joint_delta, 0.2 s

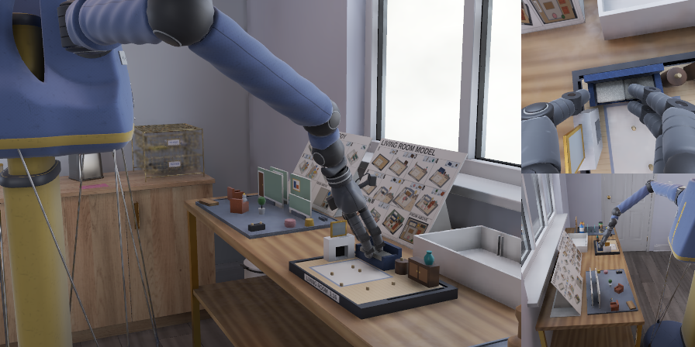R joints 93 72 -123 106 -35 -13 -153, 733 -514 75, 42 13 -90, 2 -99 -13, 60, tips 0 -41 177, 15 41 178, -15 44 178. Torso joints 818. Base. Camera 196 -1858 508, 19 96 -18, 98 -20 -2

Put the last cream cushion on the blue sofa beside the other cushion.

R507506505504488507502486t500512500i500490501m500489500 B500500500
